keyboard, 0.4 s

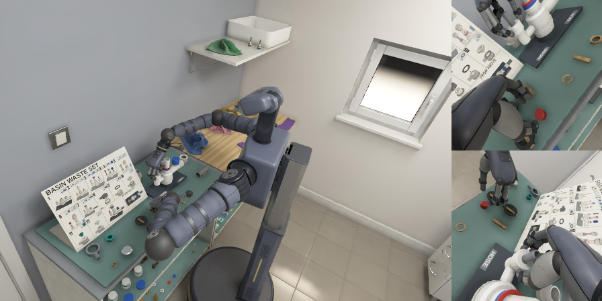R -223 997 1126, 1 100 1, -49 1 -87, 31, tips 13 24 124, 25 71 125, 6 69 125, -10 40 59, -21 40 53. L -156 1058 922, 0 100 0, 61 0 -79, 39, tips 15 -20 124, 24 -74 125, 6 -74 126, -10 -40 66, -21 -39 59. Base. Camera 1131, 8 57 82, 99 -14 0

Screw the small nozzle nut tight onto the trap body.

R> e31 x15 ring 0 1 -2 little 0 1 -1
